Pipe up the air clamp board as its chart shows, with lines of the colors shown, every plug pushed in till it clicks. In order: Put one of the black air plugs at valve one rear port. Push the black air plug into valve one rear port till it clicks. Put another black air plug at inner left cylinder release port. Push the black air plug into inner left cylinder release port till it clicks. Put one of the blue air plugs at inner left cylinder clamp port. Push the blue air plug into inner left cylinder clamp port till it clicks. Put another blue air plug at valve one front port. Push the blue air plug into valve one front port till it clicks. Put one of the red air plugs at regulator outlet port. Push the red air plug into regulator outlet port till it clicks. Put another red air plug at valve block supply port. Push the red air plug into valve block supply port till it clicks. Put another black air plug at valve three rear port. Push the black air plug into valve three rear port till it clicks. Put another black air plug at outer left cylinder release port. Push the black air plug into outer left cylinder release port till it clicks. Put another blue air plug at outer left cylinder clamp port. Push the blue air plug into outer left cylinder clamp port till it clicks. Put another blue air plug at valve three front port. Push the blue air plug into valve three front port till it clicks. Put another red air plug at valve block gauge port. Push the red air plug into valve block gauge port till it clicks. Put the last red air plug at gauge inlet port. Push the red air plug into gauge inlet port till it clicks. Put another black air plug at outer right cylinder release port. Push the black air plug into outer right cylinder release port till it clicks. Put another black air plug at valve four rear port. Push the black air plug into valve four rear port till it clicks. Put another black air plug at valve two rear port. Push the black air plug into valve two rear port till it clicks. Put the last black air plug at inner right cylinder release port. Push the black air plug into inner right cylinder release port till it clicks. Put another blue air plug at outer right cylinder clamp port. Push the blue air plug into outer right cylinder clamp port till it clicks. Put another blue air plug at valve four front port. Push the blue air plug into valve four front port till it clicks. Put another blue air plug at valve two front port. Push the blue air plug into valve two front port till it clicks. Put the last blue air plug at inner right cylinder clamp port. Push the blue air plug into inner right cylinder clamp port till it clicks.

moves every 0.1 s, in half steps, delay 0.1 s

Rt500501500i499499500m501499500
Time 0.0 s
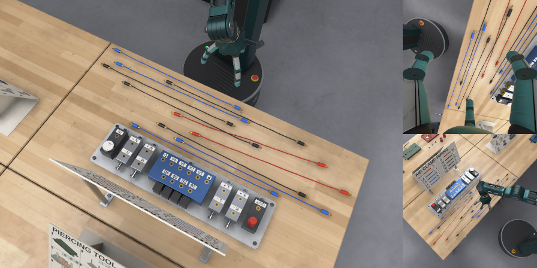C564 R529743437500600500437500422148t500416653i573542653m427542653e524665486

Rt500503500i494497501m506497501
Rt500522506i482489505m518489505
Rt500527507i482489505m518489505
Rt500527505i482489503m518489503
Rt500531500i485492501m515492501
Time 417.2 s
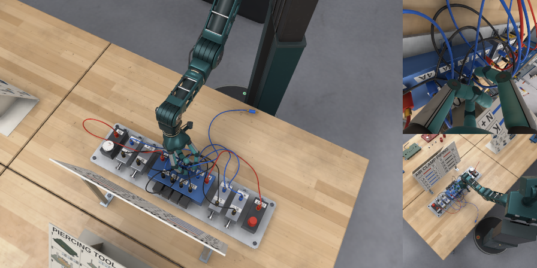C564 R496787358537573443539432438029t500530606i517510653m483510653e512732439

R496486507
R491474516
R487458523499502498500
R486442529495506495500
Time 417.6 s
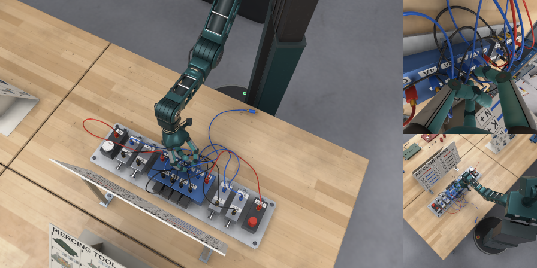C564 R494782361537573442538431438029t500529607i517510653m483510653e511733441

R499426533486520484500
R515420535479532471500
R533440538479542463500
R546466537482548458500
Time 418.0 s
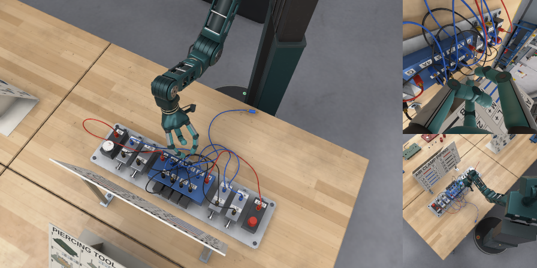C564 R497766368533559426512420442029t500530606i517510653m483510653e513742452

R558490539490552452500
R562502540499552450500
R565512543510548449500
R566518547516546448500
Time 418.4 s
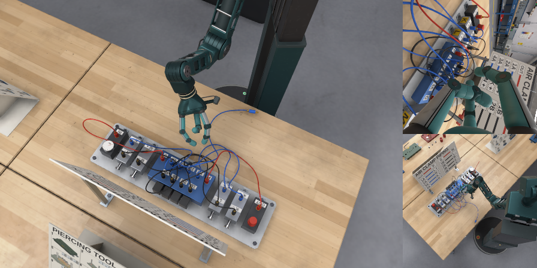C564 R509766376521549415463424447029t500530606i517510653m483510653e523751467

R563526548522542450500
R561530550528540450500
R560532554534536451500
R557536555538534450500
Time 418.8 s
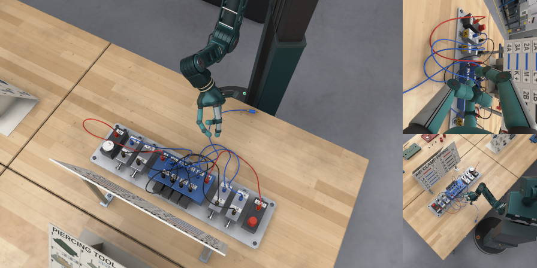C564 R522772387514559421425455452029t500530607i517510653m483510653e530755478

R555538557542530451500
R553538556544528452500
R552538560546526453500
R550540561548522453500
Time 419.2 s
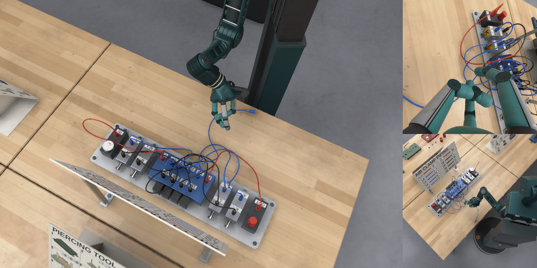C564 R534780400523576439407499464029t500530606i517510653m483510653e534756485

R545540562550520454500
R543542564552518454500
R543542564551516456500
R542542565551514456500
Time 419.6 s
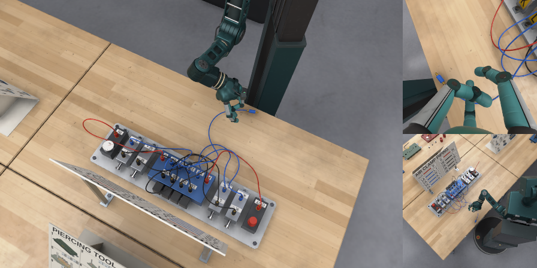C564 R544789415543583465410540484029t500529607i517510653m483510653e537757489

R539540562549514457500
R534538557546512461500
R523530544533508472500
R515518529521504483500
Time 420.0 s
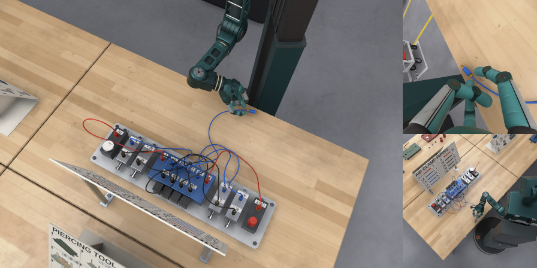C564 R552797427564576486424565509029t500530606i517510653m483510653e538757492

R507508512510502492500
hold
hold
hold
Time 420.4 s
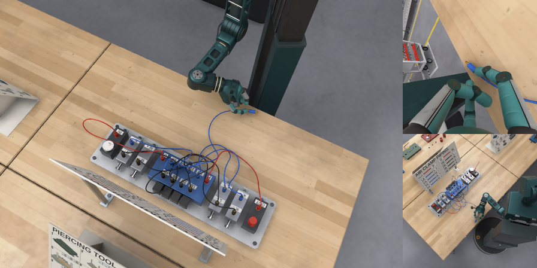C564 R553798429566574489427567513029t500530606i517510653m483510653e538757492

hold
R506506500
R513512497
R522522496500502500500
R524528494
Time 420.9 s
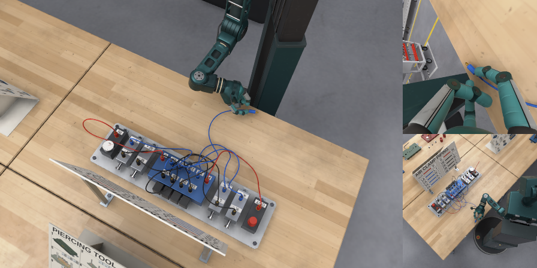C564 R556800428566574488427567513029t500530607i517510653m483510653e539757492

R521524498
R515516498
R509510498
hold
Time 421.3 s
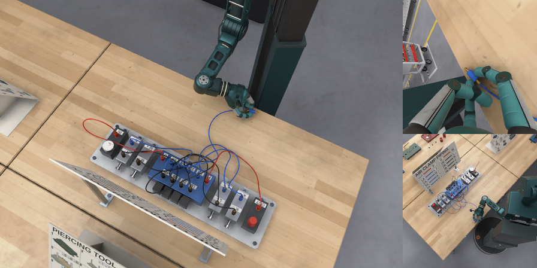C564 R559804427566574488427567513028t500530606i516509652m484509652e539757493

Ri503502501m498501501
Ri504502501m497502501
Ri505503501m496502502
Ri506504502m495503503
Ri493496501m508496501
Ri488493497m511494497
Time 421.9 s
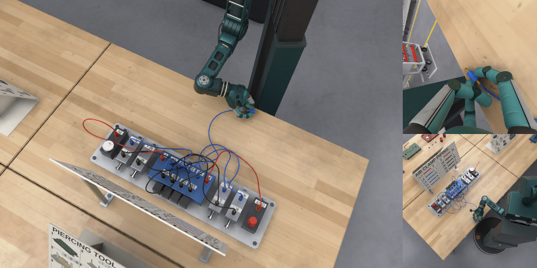C564 R559804427566574488427567513028t500529607i517510652m484509652e539757493

Ri490494496
Ri494498497m506498497
Ri494498497m506498497
Ri494498498m506498498
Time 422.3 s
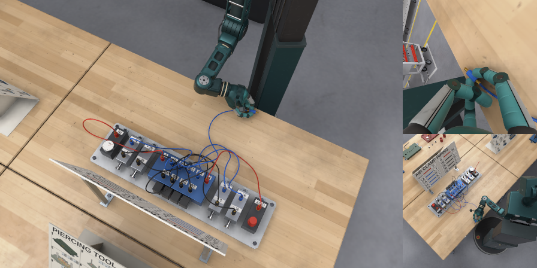C564 R559804427566574488427567513022t500529607i513507652m488507652e539757493

Ri494498498m506498498
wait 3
R502498501
R502496501
hold
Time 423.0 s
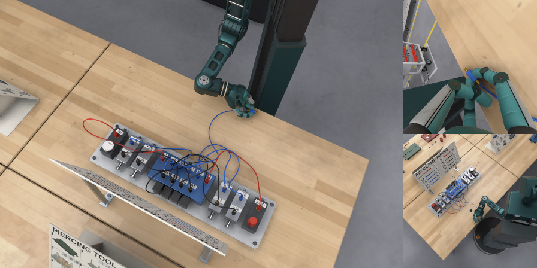C564 R559804427566574488427567513023t500530606i513508653m488507653e539757493

hold
Rt500500498
hold
Ri491495497m508495497
Ri485491491m516491490
Rt500500501
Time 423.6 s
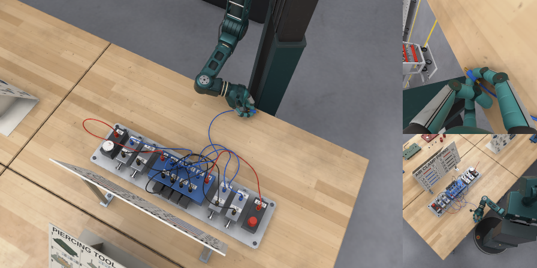C564 R560804427566574488427567513022t500529605i513507653m488507653e539757493

hold
Rt500500501m514492491
Rt500500501
hold
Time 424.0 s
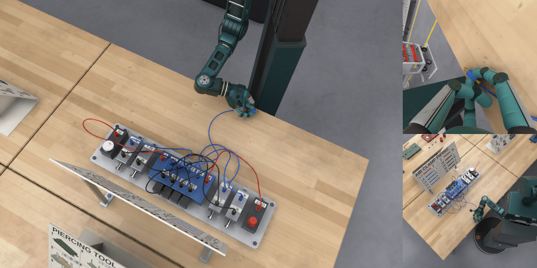C564 R560804427566574488427567513021t500529606i513507653m489506652e539757493

hold
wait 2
R496484501
R489468501
R480452499497500503500
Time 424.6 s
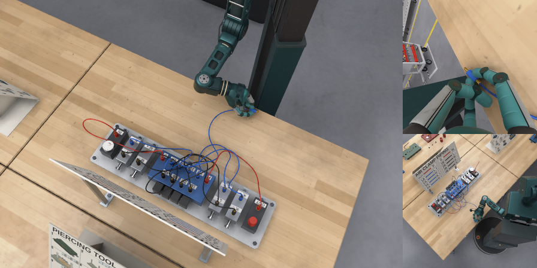C564 R559800428566574488427567513021t500530606i513507653m489506652e539757493

R468442495493500511500
R454436487480500528500
R445440481469500545500
R450452484462498554500
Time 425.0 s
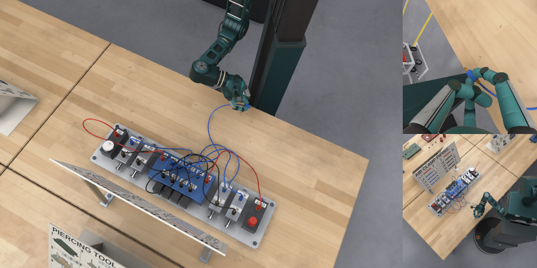C564 R549788425550583477415552505021t500529606i513507653m489506652e540757494

R457462490459494557500
R458470495461492558500
R455474496463490558500
R450476495465486559500
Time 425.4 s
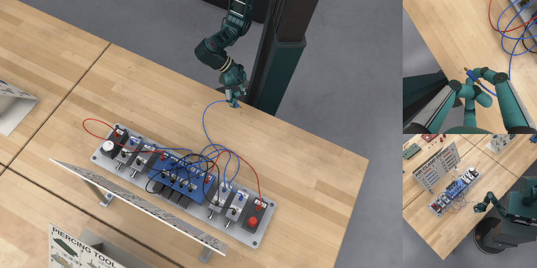C564 R538781423515587454401511490021t500530606i513507653m489506652e544756501

R444476493467482559500
R435476488470480558500
R426476482473478559500
R413478468477476560500
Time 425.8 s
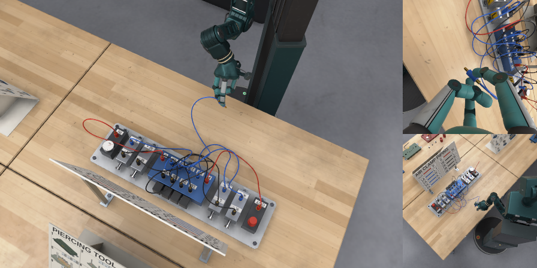C564 R524775420487575435409466478021t500530606i513507653m489506652e546756504

R403478455482474559500
R396480442485472554500
R393484436492474545500
R394488432497476541500
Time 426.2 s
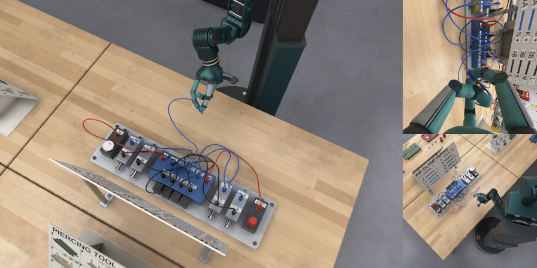C564 R502771408476559423434432468021t500530606i513507653m489506652e539757493

R394490432503476536500
R395496430508476531500
R393502427512476530500
R395514428517474528500
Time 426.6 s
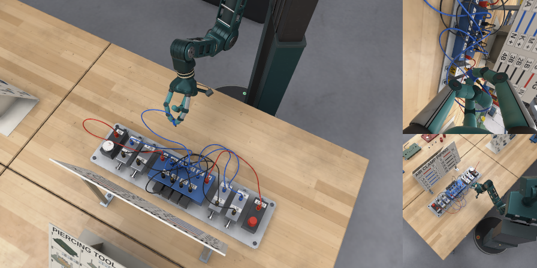C564 R479770393476557421460420455021t500530606i513507653m489506652e524753475

R400528433521476522500
R414548441520478518500
R432562454519482515500
R460556472512490509500
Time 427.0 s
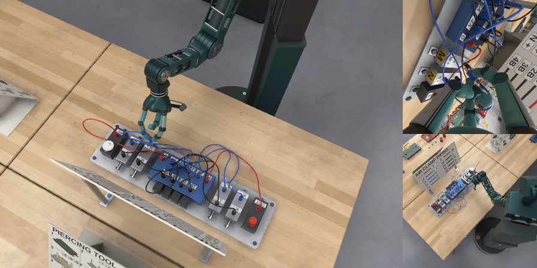C564 R460780381481564426480424439021t500529606i513507653m489506652e510745461

R484542489
R501524498502500501500
R502508501
hold
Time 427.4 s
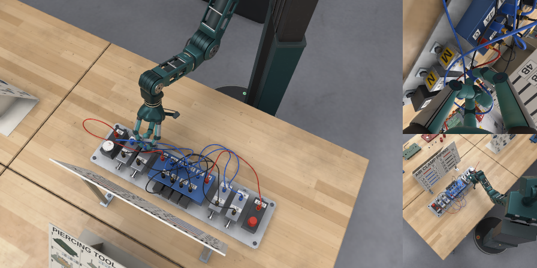C564 R458785379481566427483425436021t500530606i513507653m489506652e509744459

R500500500500502500500
hold
hold
R502506501
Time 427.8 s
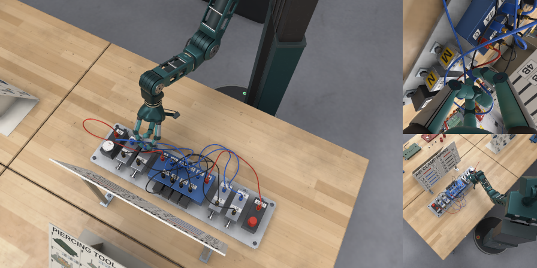C564 R458785379480566428482425436021t500530606i513507653m489506652e509744459

R503510503
R503514503
R500512500
R500512500
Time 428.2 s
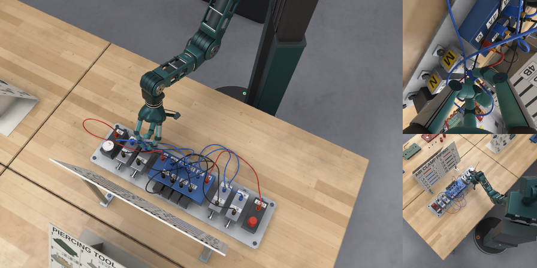C564 R459788379480566427482425436021t500530606i513507653m489506652e510744460

R500510500
R502508501
hold
hold
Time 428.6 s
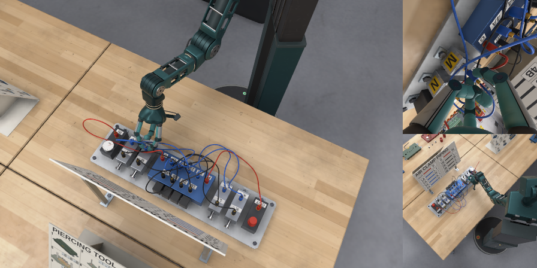C564 R459789379480566427482425437021t500530606i513507653m489506652e510744460

hold
R500506500
R500510500
R500512500
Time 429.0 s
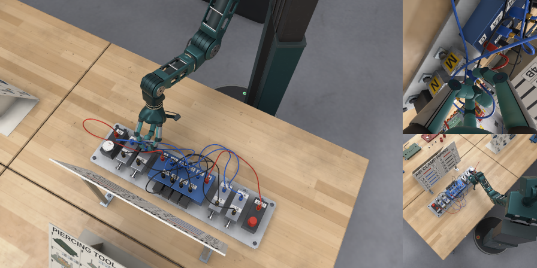C564 R459790379480566427482425437021t500529606i513507653m489506652e510744460

R500512500
hold
R500508500
hold
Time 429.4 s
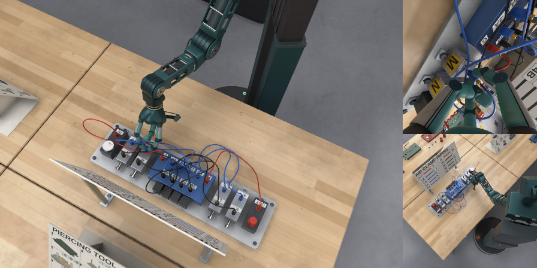C564 R459790379480566427483424437021t500530606i513507653m489506652e510744460

hold
Rt500500499i506503500m493504499
Rt500499500i508505500
Rt500500501m493504499
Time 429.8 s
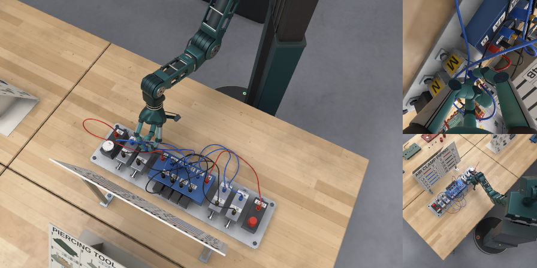C564 R459791380480566427482425436027t500529606i516509652m486508650e510744460

Rt500500501m493504501
Ri499499500m498501502
Ri497498500m500500502
Rm502499501
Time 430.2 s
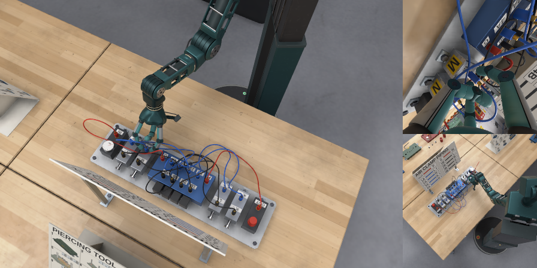C564 R459791379480566428482425436032t500530607i519511653m481511652e510744460

hold
hold
R499490498504500499500
R498480493511500497500
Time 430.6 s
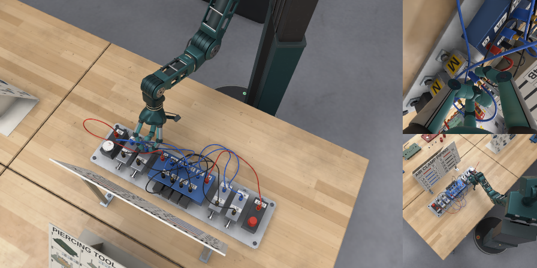C564 R459791379480567428482426436029t500529607i517510652m483510652e510744459

R496474491513500497500
R494476492513500497500
R495486496
R498494499
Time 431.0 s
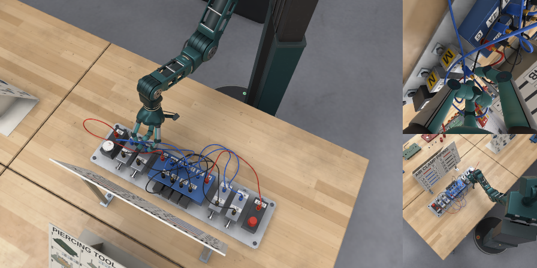C564 R458786378482573434481432430029t500530607i517510652m483510652e507740454

hold
hold
Ri492495500m508496501
Ri490494498m510494499
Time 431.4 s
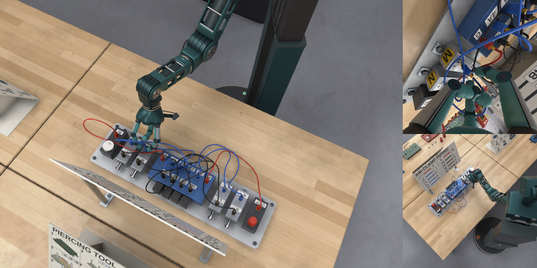C564 R458786378482573434481432430027t500530607i516509653m484509653e507740454

Ri489493497m511494497
Ri491495496m509495496
Ri487492493m511493494
Ri486492493m514492492
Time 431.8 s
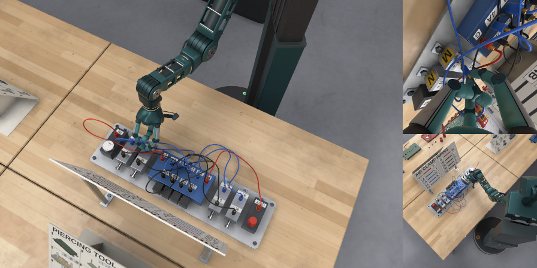C564 R458786378482573434481432430016t500529607i509505652m492505652e507740454

Rt500500498m515491490
Rt500499497m515491489
Rm515491489
Ri488493492m515491489
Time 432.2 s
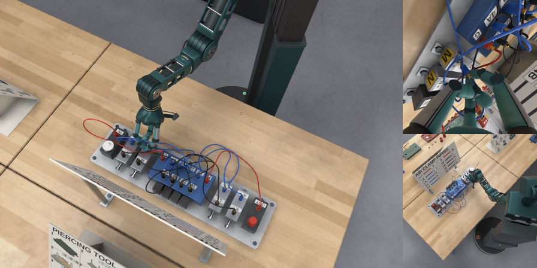C564 R458786378482573434481431430012t500529604i508504652m495503649e507740454

hold
hold
hold
hold
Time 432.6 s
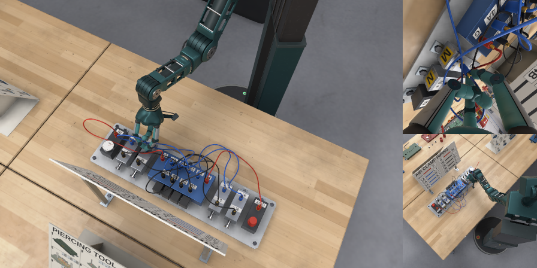C564 R457786378482573434481431430009t500528604i507504651m498501648e507740454

R508504502t500501503m500500501
R511506499t500501502
R508508500t500500499
R506514502m502499499
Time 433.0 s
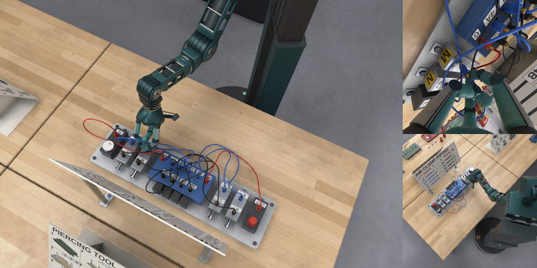C564 R458786377481572434481431430011t500529605i506503651m495503651e507740454

R503518503502500499500
R503524503
R503528503
R505530505t500500501
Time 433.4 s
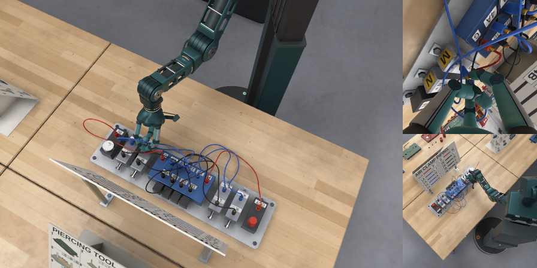C564 R459788377481572433481431430013t500529603i506503650m492504652e507740454

Rt500500502m507496496
Rt500500503m511493492
R502510509m515491490
Rm515491489
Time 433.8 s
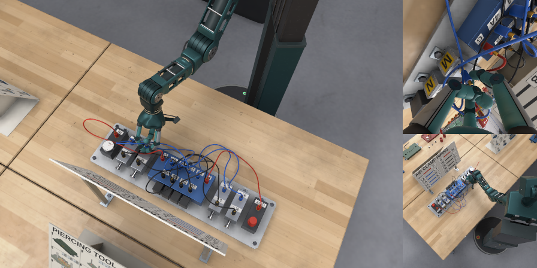C564 R458789376481572434481431430013t500530604i506503650m493504651e507740454

Rt500499499
Rm515491489
R503502511
R503496511
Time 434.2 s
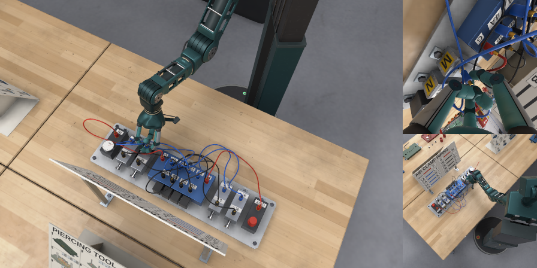C564 R458789376482573434481431430012t500529603i506503650m493504651e507740454

R502490509
R502486509
R502486509
Rt500501502m508496495
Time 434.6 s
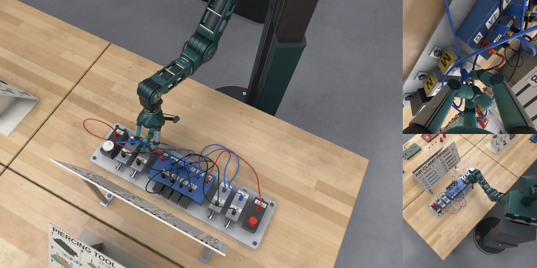C564 R458788377482573434481432429012t500529603i506503650m494504651e507740453

Rt500501503m505497497
Rt500501502m505497497
Rt500499499m505497497
hold
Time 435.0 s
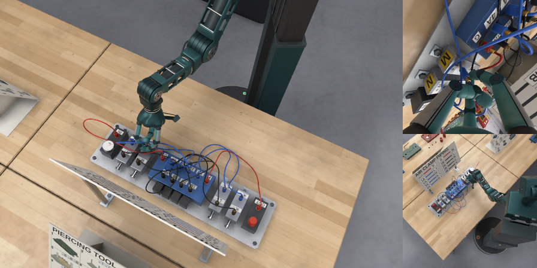C564 R459787377482573434481432429013t500530605i506503650m493504651e507740454

Rt500499499i505503501m492505501
Ri508504500m491505501
Ri508504500m491505501
Rt500500501i508504499
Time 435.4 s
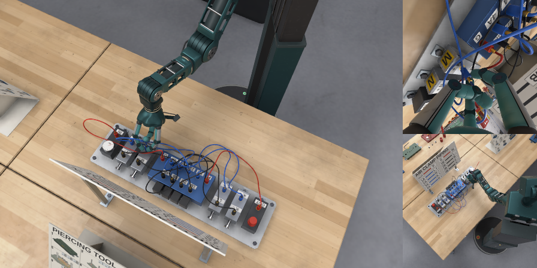C564 R459787378482573435480432429023t500529604i512507650m485509652e507740454

Rt500501502i508505501
Ri504503502
Rt500500502i501501502
Rt500500501
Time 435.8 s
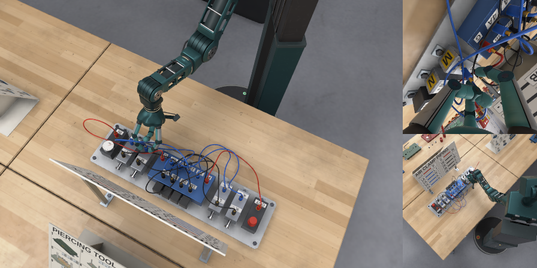C564 R459787378482573435480432429030t500529607i518510652m482510653e507740454

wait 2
R501498504
R500496506
R500494508
R498492508
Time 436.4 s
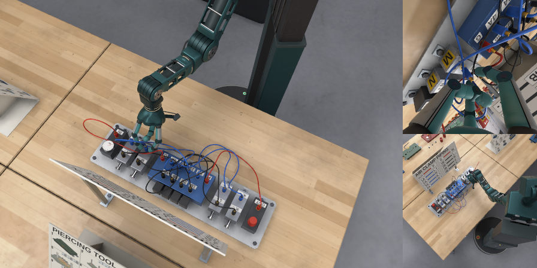C564 R459787378482573434481432429030t500529607i518510652m482510653e507741455

R498496506
hold
hold
hold
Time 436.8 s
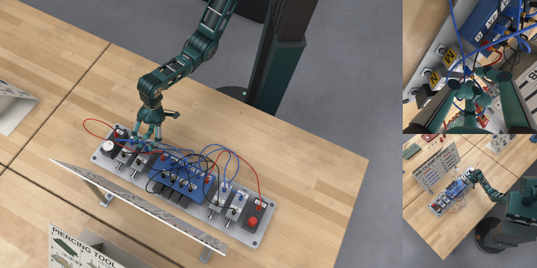C564 R459786379482573435480432429030t500530607i518510652m482510653e507741455

Ri492496501m508495500
Ri490494498m510494498
Ri489493497m511493497
Ri490494496m510494496
Ri487492494m513493494
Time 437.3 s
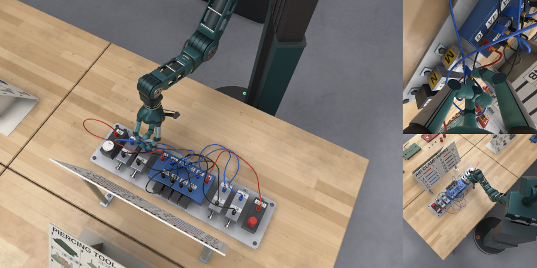C564 R458786379482573434480432429019t500530607i510506652m490506652e507741455

Ri487492493m513492493
Rt500500498
hold
hold
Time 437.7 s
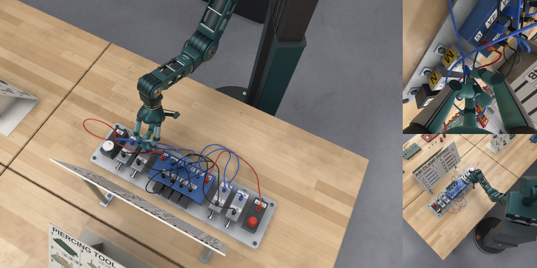C564 R459786379482573434481432429017t500530605i510506653m491505652e507741455

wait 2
R503502497
R504504493
R504506495
R502512499
